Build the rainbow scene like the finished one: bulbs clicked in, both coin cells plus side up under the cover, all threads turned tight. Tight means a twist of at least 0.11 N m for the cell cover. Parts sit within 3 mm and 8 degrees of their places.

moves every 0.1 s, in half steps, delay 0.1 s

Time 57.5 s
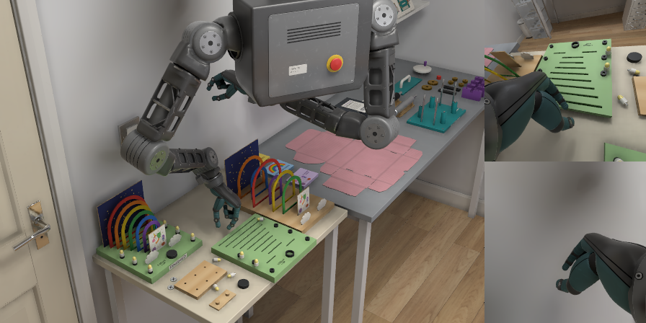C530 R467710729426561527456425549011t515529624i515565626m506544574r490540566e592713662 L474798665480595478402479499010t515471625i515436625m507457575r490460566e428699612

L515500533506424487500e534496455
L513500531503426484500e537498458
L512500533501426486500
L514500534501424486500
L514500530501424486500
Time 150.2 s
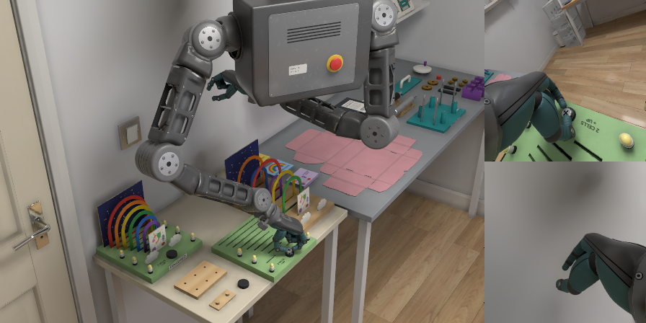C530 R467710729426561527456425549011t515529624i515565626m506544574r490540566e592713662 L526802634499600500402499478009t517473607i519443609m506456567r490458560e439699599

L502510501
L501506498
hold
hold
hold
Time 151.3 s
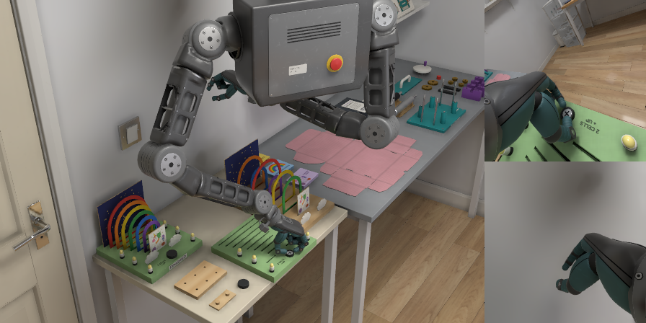C530 R467710729426561527456425549011t515529624i515565626m506544574r490540566e592713662 L526804635500600500402499478014t517476607i519439608m506456567r490458560e440700600

Lt500498500i499493500m500501505r500501504
Lm500501505r500500504
L500496500i499500500m500500503r500500502
L499488502
L500478500r500500501
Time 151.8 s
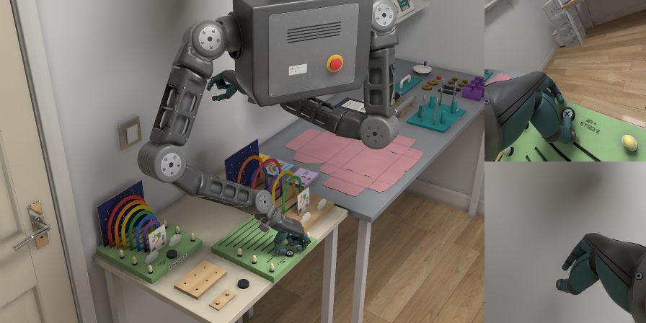C530 R467710729426561527456425549011t515529624i515565626m506544574r490540566e592713662 L527804635500600500402500478018t517476607i517430608m506457574r490459565e440700600

L500468500m500500501
L500470500
L499484502
hold
hold
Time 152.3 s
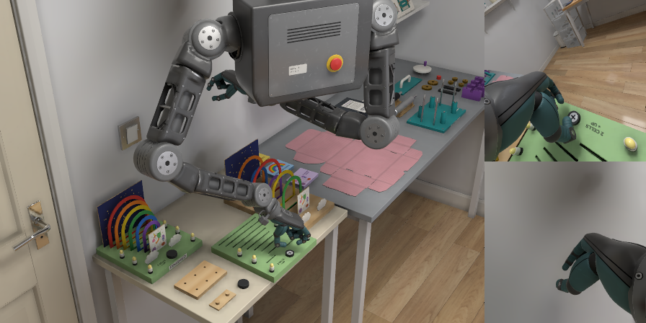C530 R467710729426561527456425549011t515529624i515565626m506544574r490540566e592713662 L526798635500600500402499478018t517476607i517430608m506457574r490459566e438698598

hold
Lt500502504i500496506m500500504
Lt501511513i501485515m499495522
Lt500525517i503473516m498475542
Lt499532511i504473509m498451543
Li506481501m500444526
Lt498512499m502464507
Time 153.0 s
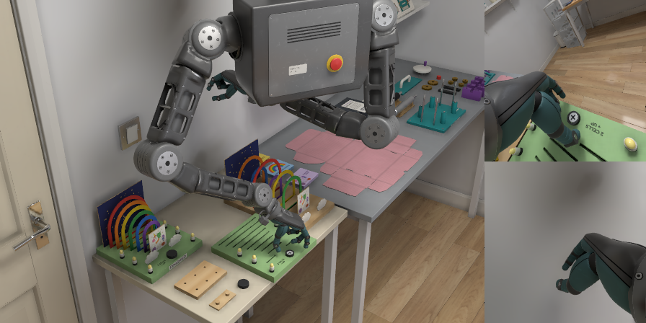C530 R467710729426561527456425549011t515529624i515565626m506544574r490540566e592713662 L526798635500600500402499478067t517499624i519403625m504434617r490459566e439698598

Lt499505499m502482500
hold
hold
L492480494500504500500t500490501i500508501m500508500
L482462488500510500500t499488501i500516501m500513500
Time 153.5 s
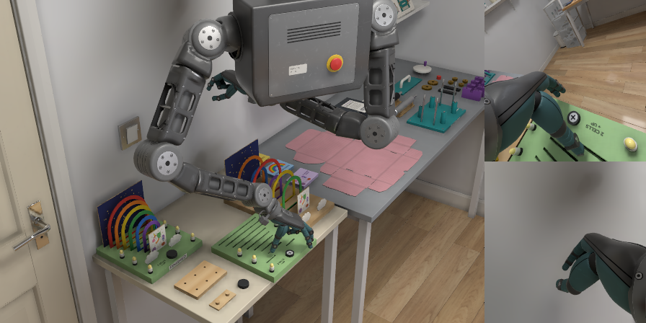C530 R467710729426561527456425549011t515529624i515565626m506544574r490540566e592713662 L526798635500600500402499478096t516513623i523395624m506394625r490459566e439698598

L468462476500516500500t499485501i500515501m500513500
L457474470500520500500t500487500i500512500m500513500
L446486462500524500500t500487500i500512500m500512500
L437494460500528500500t500488500i500511500m500512500
L434498457500528500500t500497500i500501500m500501500
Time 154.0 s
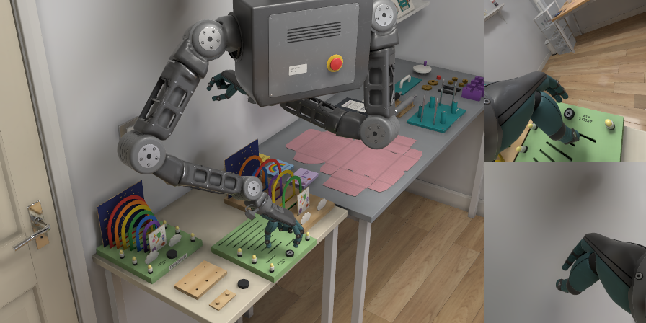C530 R467710729426561527456425549011t515529624i515565626m506544574r490540566e592713662 L518791629499600500400499493062t515492624i523416625m506414625r490459566e426692600

L434500454500528500500t500493500i500502500m500502500r500500498
L434500451498528499500t500501500r500501500
L434502454498528499500t500497500i500504500m500504500r500500499
L437508460500528500500m500504500r500500501
L445516460500526500500t500496500m500501500
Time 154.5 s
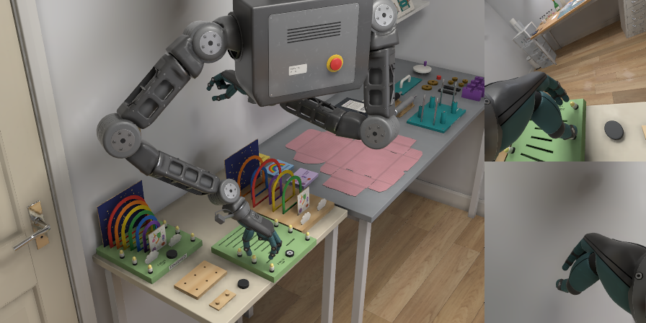C530 R467710729426561527456425549011t515529624i515565626m506544574r490540566e592713662 L501791617500600500402500518050t515485624i523422625m506420625r490460565e412683608

L452524467500522500500t500501500
L460530473500520500500t500501500m500501500
L472536480500514500500t500501500
L483538489500510500500
L494526495
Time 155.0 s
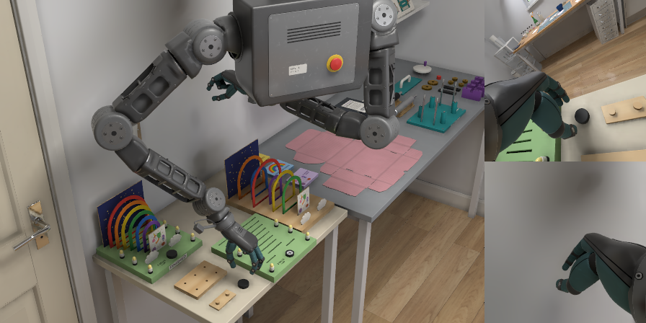C530 R467710729426561527456425549011t515529624i515565626m506544574r490540566e592713662 L489797609500600501407500536047t515484624i523423625m506422625r490460566e408682614

hold
hold
L500500500
L501504498
L505516491
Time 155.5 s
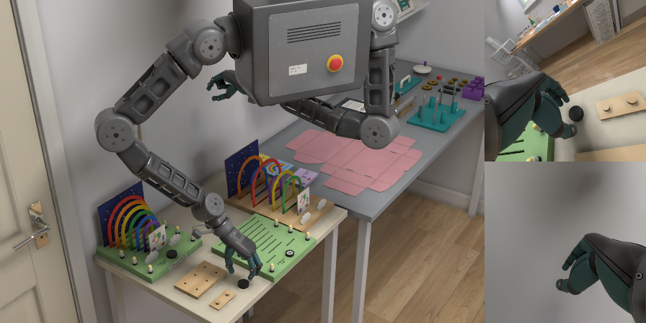C530 R467710729426561527456425549011t515529624i515565626m506544574r490540566e592713662 L488800609500600501408500538047t515484624i523423625m506423625r490460566e409684615

L509530482
L509534486
L504530495499500502500
L499518502
hold
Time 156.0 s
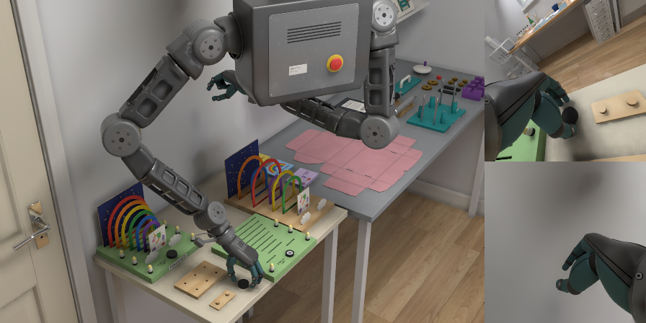C530 R467710729426561527456425549011t515529624i515565626m506544574r490540566e592713662 L490807606500600500407500538047t515484624i523423625m506423625r490460566e413688616

Lt500499500
Li501499500
Lt500495500i501505500m500504500
hold
Lt500495500i500505500m500505500
Lt500495500i500505500m500504500
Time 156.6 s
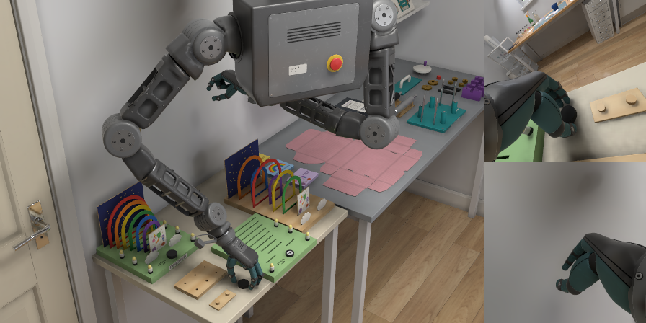C530 R467710729426561527456425549011t515529624i515565626m506544574r490540566e592713662 L490807606499600500407499538041t515482625i524427625m506426625r490460566e413689616

Lt500495500i500505500m500504500
Lt500495500i500505500m500504500
Lt501494500i500505500m500504500
Lt501493499i500505500m500504500
Li500505500m500504500
